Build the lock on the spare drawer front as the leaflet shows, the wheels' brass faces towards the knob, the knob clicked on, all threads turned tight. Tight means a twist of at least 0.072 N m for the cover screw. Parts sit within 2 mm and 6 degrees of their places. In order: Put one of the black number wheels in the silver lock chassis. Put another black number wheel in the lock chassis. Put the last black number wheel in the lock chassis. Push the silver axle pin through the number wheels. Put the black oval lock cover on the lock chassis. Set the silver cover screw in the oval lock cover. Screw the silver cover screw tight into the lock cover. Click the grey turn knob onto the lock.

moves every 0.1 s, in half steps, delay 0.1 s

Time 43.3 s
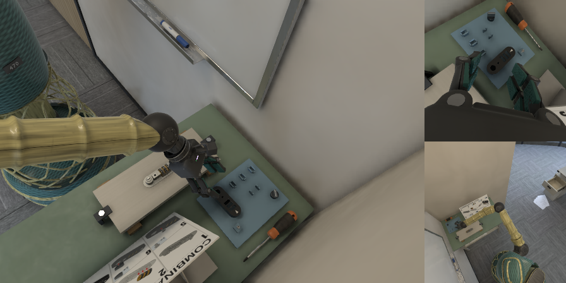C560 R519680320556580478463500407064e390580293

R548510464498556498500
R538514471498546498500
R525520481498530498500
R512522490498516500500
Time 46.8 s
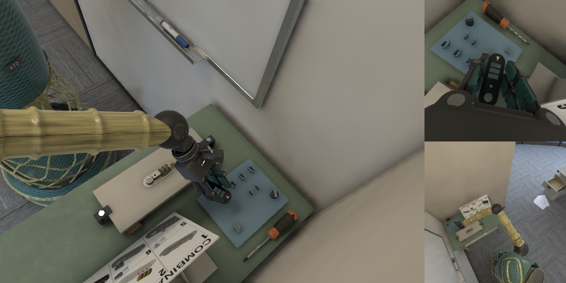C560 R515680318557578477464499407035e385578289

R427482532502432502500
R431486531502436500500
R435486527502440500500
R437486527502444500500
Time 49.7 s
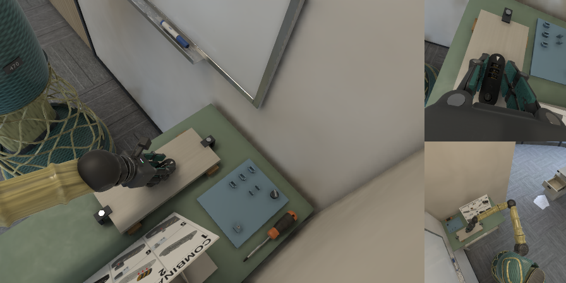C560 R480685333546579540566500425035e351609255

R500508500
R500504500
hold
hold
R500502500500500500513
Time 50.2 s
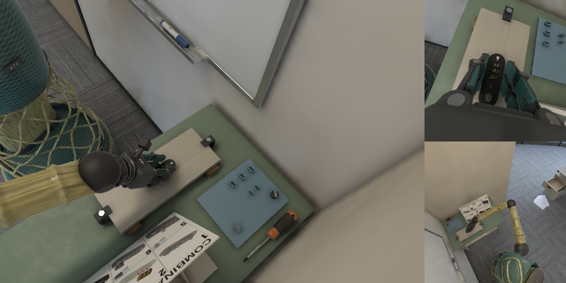C560 R480686333546579540566500425035e351609255

hold
hold
hold
R500494502
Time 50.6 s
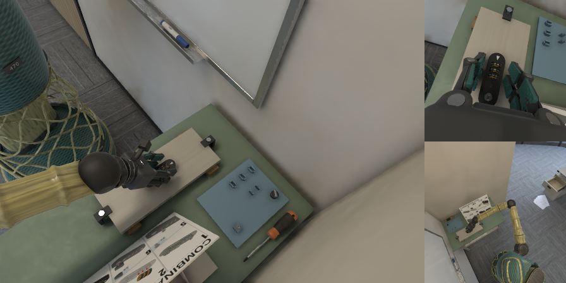C560 R480686333546579540566500425048e351610255

R500486502
R504472501500502502500
R512460498500508502500
R533460493499518504494
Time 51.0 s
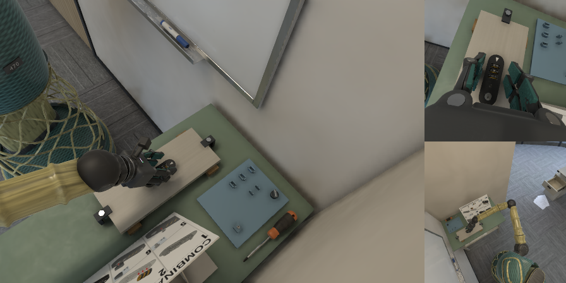C560 R481682333546579540564501424048e351606256

R563474481499532508500
R589492468498546512489
R605506456498556516500
R613512445496562516497
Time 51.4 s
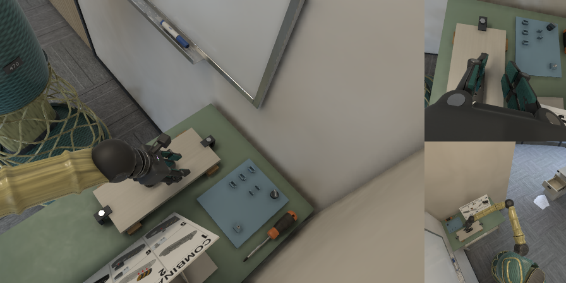C560 R496678328549583526541504409036e366596266

R613514433496562516500
R606514424496560514500
R601514415496558514500
R593516414496556512500
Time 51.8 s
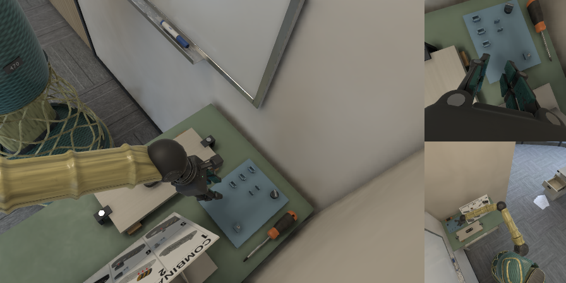C560 R520681312545589502496505400033e387593282

R584516419496550512500
R567518431495540509500
R543524452495526505500
R522526473496514501500
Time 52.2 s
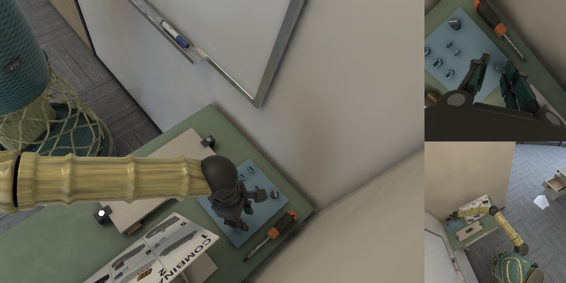C560 R537685296535593487463501407033e403600293

R508520489498508500500
R501512496
hold
hold
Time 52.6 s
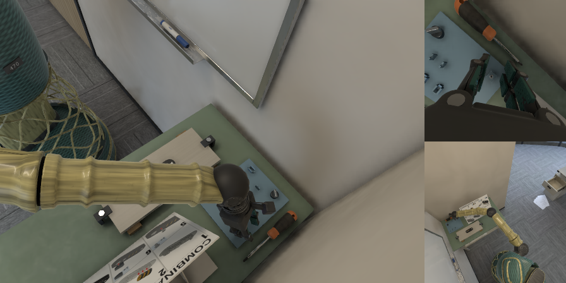C560 R539688294534593485459500409033e405602294

hold
R500504502500498500491
R502510502500498498484
R502518500
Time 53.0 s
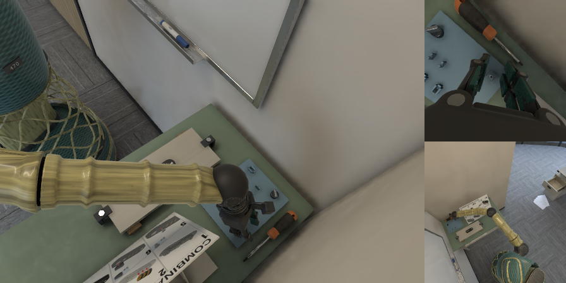C560 R539690294534593485459500409021e405603294

R500520500
R500518502
R500512502
hold
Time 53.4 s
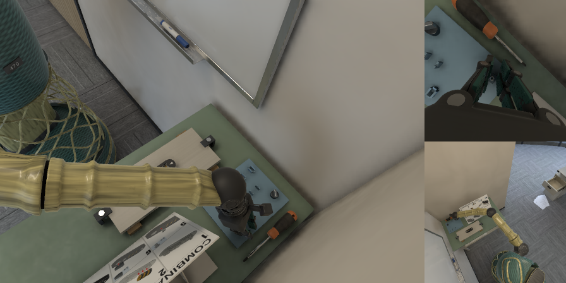C560 R539693294535593485459501409017e405604294

hold
R500500500498500500483
hold
hold
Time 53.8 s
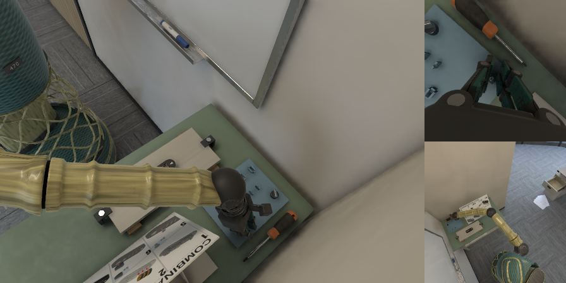C560 R539694294535592484459500409008e405604294

hold
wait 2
R500490500
R498478502
R491464509
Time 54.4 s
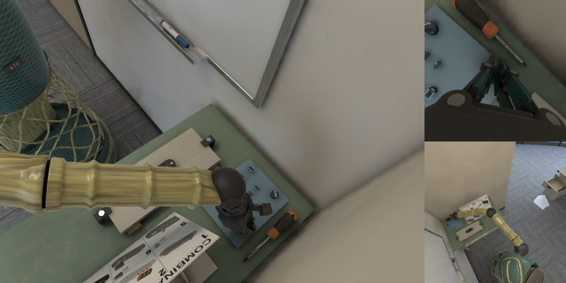C560 R539692294535592484459500409008e405603294

R481454518
R460454537e470444496
R438464554e458430494
R416472567e449424493
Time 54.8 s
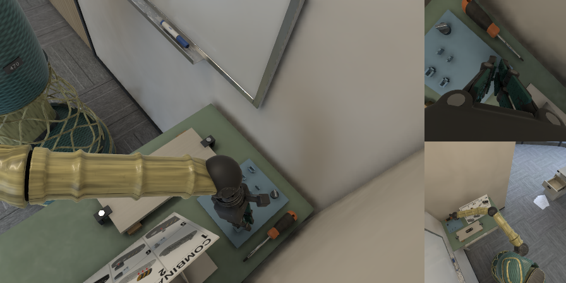C560 R533683300535592484459500409008e398591293

R403478571502500502500
R395480568
R392480563
R387482557
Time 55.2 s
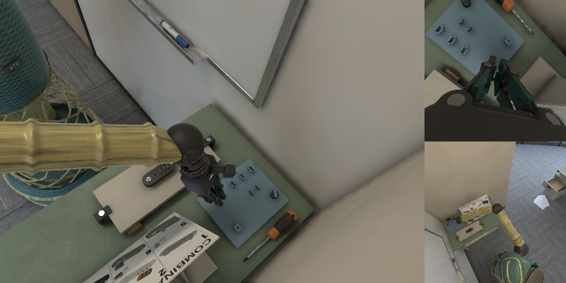C560 R511678315536592484459500409008e384575291

R385484552
R393488543
R406494535
R434506523
